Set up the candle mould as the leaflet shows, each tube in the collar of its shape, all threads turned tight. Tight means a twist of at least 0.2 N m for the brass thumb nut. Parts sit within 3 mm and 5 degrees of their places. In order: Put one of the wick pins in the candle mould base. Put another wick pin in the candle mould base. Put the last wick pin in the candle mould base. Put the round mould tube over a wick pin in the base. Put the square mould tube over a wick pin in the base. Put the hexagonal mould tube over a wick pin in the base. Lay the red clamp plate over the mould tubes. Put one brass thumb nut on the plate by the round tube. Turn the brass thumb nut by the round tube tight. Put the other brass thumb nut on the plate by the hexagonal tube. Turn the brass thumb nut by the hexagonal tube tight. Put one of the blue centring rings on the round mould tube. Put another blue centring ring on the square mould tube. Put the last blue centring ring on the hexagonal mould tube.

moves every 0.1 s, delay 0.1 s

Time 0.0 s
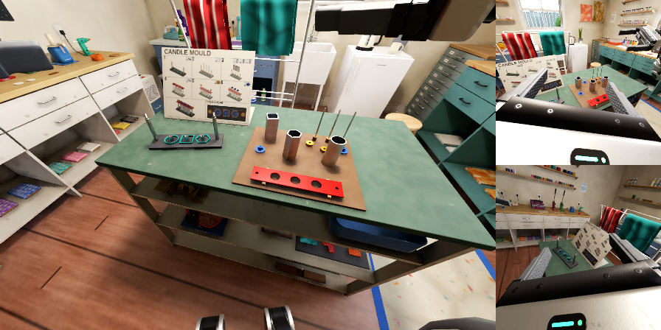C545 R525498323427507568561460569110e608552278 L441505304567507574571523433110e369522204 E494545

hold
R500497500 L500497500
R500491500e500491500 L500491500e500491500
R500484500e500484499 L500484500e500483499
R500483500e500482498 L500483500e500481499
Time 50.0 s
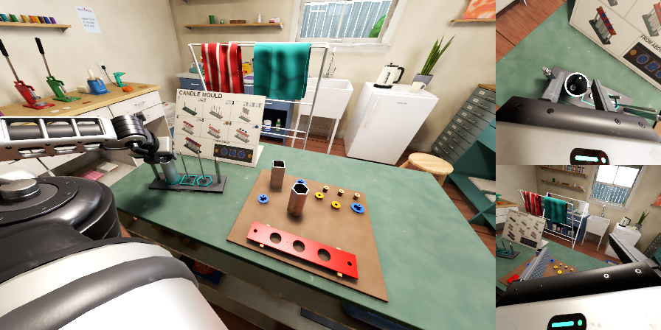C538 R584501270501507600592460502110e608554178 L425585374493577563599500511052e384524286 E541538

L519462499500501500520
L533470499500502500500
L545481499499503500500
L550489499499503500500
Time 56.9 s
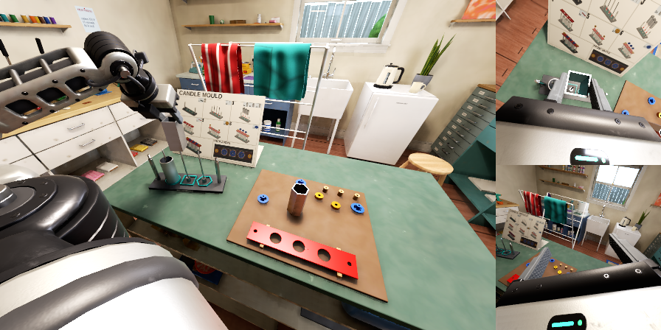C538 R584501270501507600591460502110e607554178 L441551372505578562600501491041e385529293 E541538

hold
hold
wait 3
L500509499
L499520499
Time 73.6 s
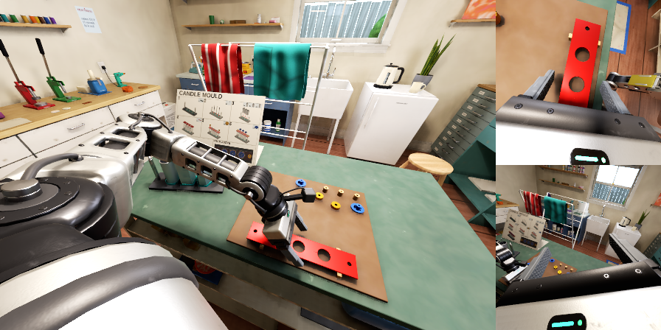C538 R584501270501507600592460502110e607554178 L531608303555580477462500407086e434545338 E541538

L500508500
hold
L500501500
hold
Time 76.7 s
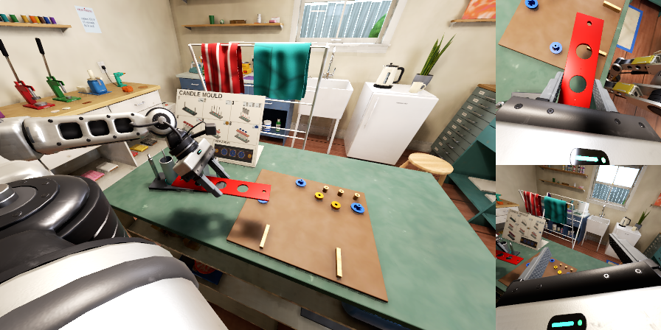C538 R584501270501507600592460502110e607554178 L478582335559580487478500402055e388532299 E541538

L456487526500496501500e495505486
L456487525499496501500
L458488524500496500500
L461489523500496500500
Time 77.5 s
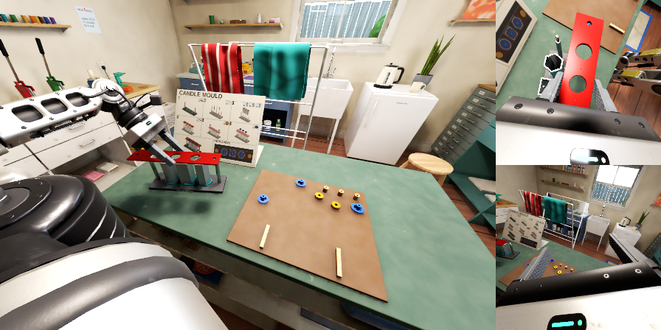C538 R584501270501507600592460502110e607554178 L443573355560580493489500401055e385532291 E541538

L497506503
hold
hold
hold
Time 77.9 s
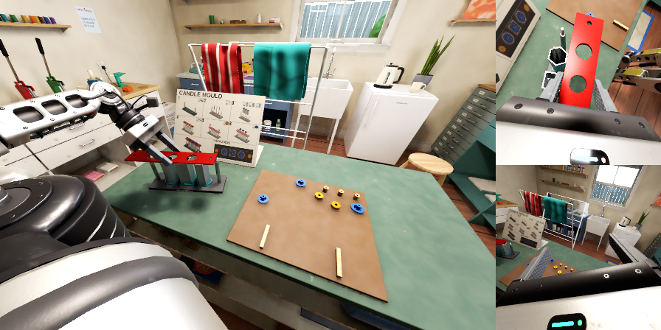C538 R584501270501507600592460502110e607554178 L441575357560580494490500400055e385532292 E541538

hold
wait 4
L501499509e502504508
L502499520500499500500
L502500526
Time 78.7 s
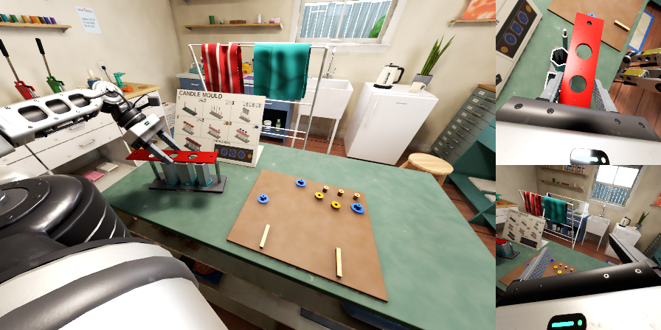C538 R584501270501507600591460502110e607554178 L441575360560580494490500400055e385533293 E541538

L502501526
L501505519
L500510512
L500513506
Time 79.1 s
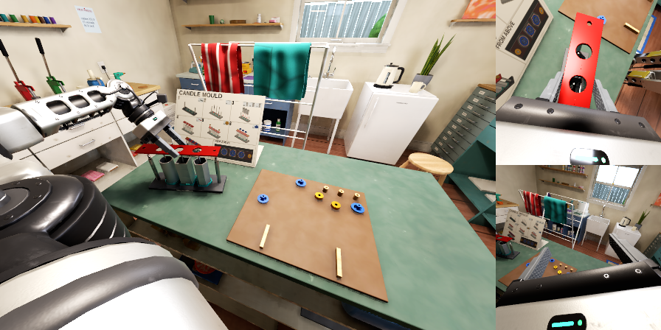C538 R584501270501507600592460502110e607554178 L442576369560580494491500400055e389533302 E541538

L500513501
L500508499
hold
L499500500
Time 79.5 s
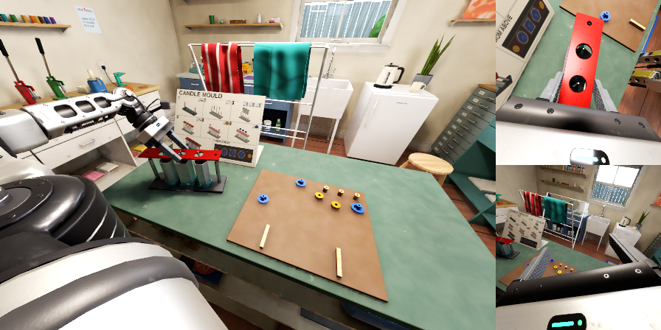C538 R584501270501507600592460502110e608554178 L442581370560580494491500400055e390533304 E541538

hold
L500500500
L500501500
L500503500
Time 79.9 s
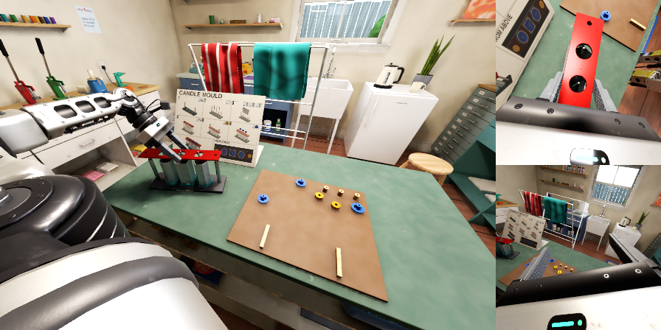C538 R584501270501507600592460502110e607554178 L442581370560580495491500400055e390533304 E541538

L500505500
L500505500
L500504500
L500504500
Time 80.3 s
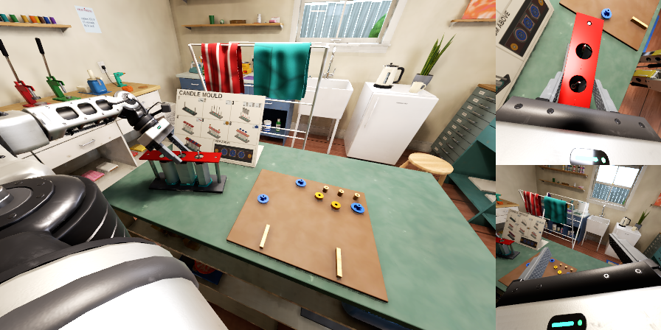C538 R584501270501507600592460502110e607554178 L442583370560580495491500400055e390533304 E541538

L500505500
L500505500
L499505500
L499504500
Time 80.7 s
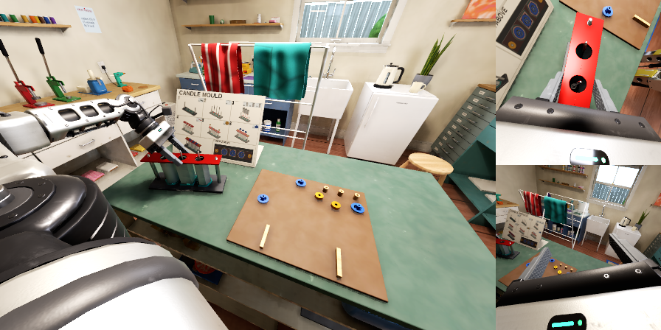C538 R584501270501507600592460502110e607554178 L442585370560580494491500400055e390533304 E541538

L500502500
hold
hold
L500500500500500500511
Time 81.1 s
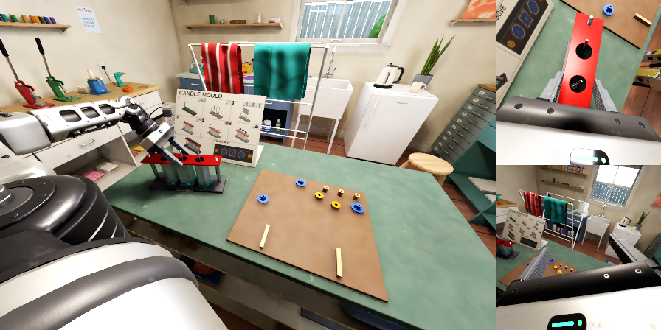C538 R584501270501507600592460502110e607554178 L442587370560580495491500400055e390533304 E541538

hold
hold
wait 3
L500488500
L503477499500499500489
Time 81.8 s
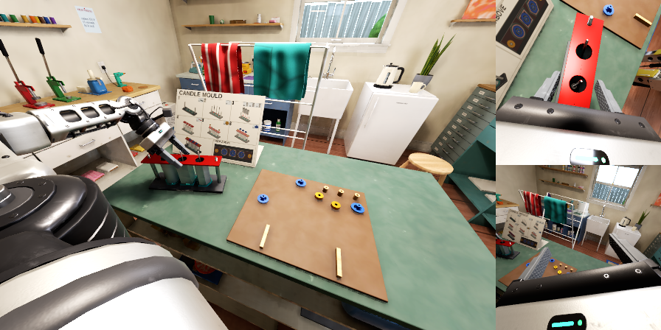C538 R584501270501507600592460502110e607554178 L442587370560580495491500400066e390533304 E541538

L516473497499496502500
L530476495498494504500
L541487494497491505500e503501507
L547498493496488506500
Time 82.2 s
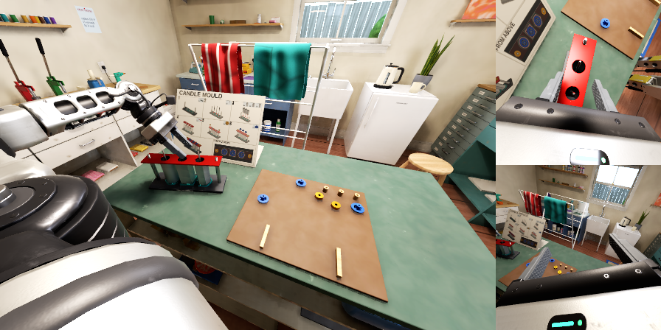C538 R584501270501507600591460502110e608554178 L447577369558581496495499400055e390532304 E541538

L549502493496487506500
L549503492496487506500
L549503492496487507500
L549504493496487507500
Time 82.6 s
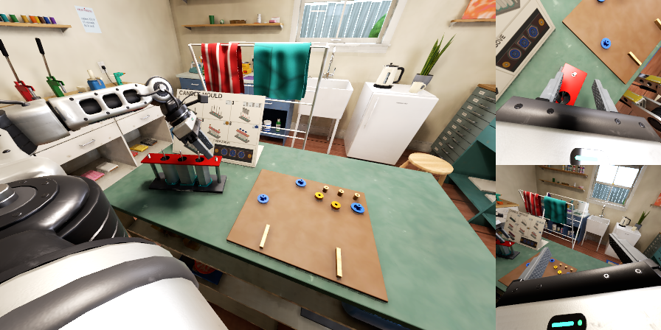C538 R584501270501507600592460502110e607554178 L470576365549587502515493401055e395532311 E541538

L549506493496487506500
L548507492496487506500
L547508491497486507500
L547509492497486507500e541503531
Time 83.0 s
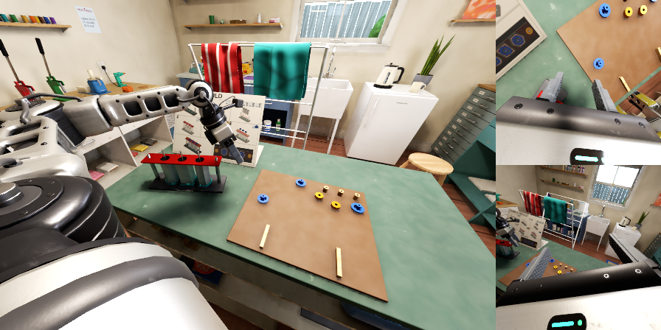C538 R584501270501507600592460502110e608554178 L492579361539592505535490407055e407534324 E541538

L548511492496487507500e545502529
L547513492496487506500e551502526
L546514491496487507500e551504521
L546515491496487507500e554503517
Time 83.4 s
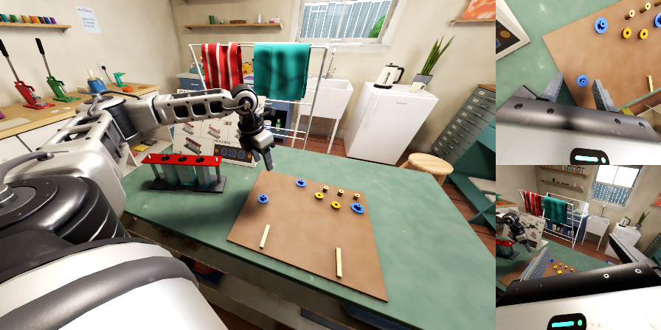C538 R584501270501507600591460502110e607554178 L513584357527596507554491416055e428535337 E541538

L546517492496487506500
L546517492497487506500
L545517491497487507500
L544517491496488507500
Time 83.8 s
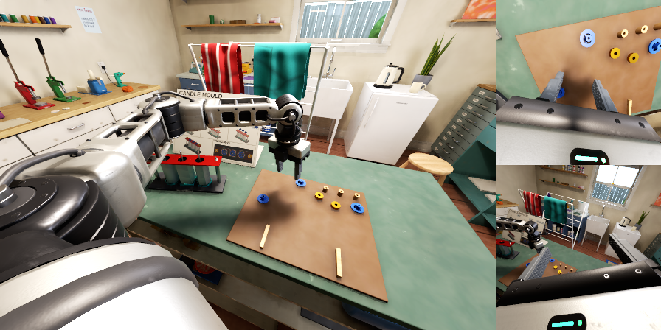C538 R584501270501507600592460502110e607554178 L531590354517598506569492428055e453537342 E541538

L542517492496489506500
L538515493497489505500
L532513493498491504500
L525512495499493503500
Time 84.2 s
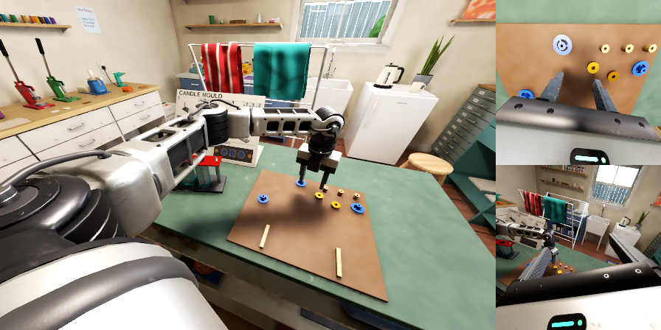C538 R584501270501507600592460502110e607554178 L552598349505600502583497444055e478540338 E541538

L515512497499495503500
L506511499499496502500
L501507500
hold
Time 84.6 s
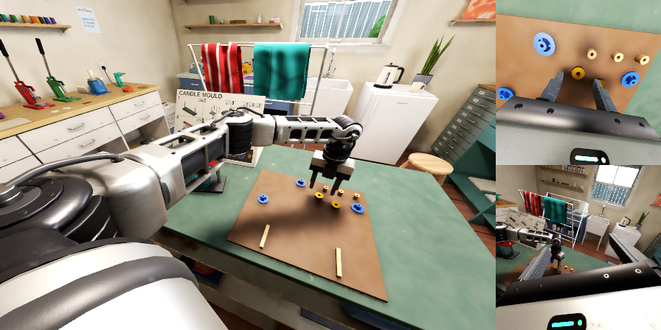C538 R584501270501507600592460502110e607554178 L559603348500600500587500451055e489542334 E541538

L500500500
hold
hold
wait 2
L500507501500501500500
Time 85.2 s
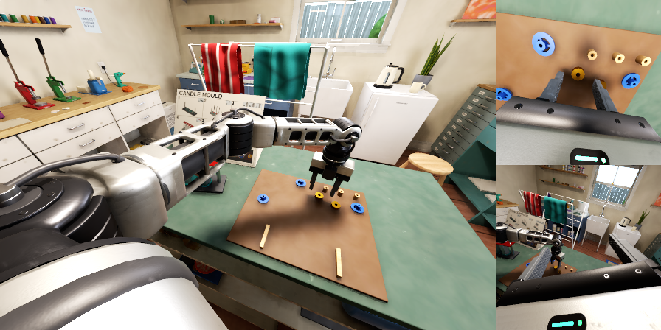C538 R584501270501507600592460502110e607554178 L559604347500600500588500452055e489543334 E541538

L500515501
L500517501500501500500
L500514501
L500510500
